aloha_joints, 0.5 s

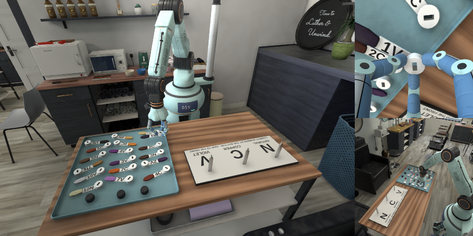R joints 29 33 109 5 34 -127, 409 -234 56, 0 0 -100, -6 100 0, 24, tips 0 -19 146, 18 11 146, -17 10 145. Torso joints 309. Base. Camera 1097 -277 567, -83 16 -53, 21 98 -3
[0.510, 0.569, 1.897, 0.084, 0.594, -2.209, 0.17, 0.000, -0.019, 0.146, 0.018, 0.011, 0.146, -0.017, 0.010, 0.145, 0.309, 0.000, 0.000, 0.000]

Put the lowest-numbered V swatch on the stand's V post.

[0.382, 0.566, 1.737, 0.046, 0.750, -1.473, 0.07, 0.000, 0.002, 0.134, -0.009, -0.005, 0.128, 0.009, -0.005, 0.128, 0.309, 0.000, 0.000, 0.000]
